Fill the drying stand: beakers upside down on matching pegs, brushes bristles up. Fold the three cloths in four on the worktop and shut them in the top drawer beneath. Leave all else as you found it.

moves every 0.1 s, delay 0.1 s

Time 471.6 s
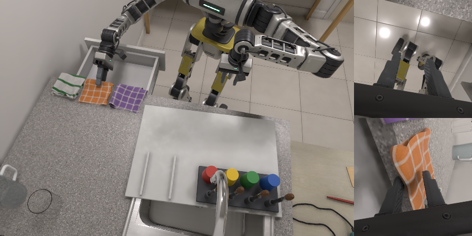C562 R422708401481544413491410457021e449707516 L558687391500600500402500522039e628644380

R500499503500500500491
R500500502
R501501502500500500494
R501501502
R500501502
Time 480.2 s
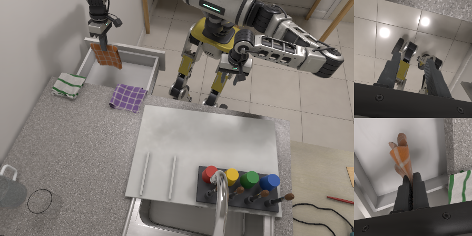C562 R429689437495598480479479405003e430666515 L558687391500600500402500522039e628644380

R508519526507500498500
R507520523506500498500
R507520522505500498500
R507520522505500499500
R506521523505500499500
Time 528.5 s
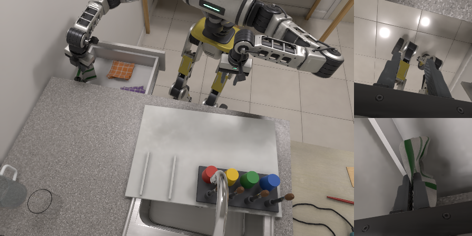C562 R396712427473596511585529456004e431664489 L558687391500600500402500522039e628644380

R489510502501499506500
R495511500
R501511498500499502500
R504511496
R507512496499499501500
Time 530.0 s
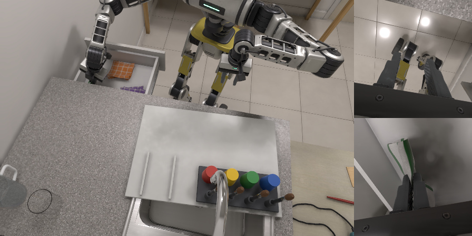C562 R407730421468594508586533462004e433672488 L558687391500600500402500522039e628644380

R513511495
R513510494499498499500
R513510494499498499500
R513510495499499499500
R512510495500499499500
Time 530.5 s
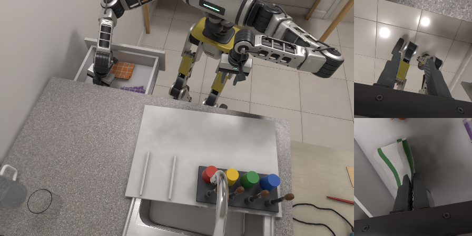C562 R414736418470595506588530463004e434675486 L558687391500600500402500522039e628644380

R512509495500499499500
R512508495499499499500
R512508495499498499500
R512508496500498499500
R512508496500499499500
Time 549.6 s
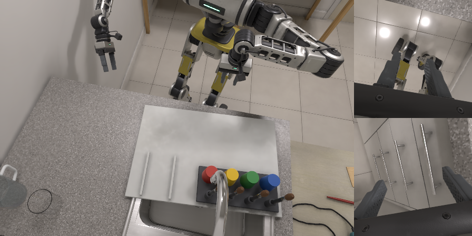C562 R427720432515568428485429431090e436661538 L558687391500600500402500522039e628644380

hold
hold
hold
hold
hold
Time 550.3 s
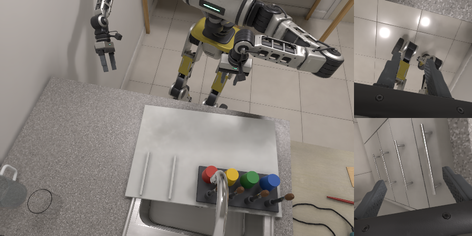C562 R427720432516567428485429431090e436661538 L558687391500600500402500522039e628644380

done
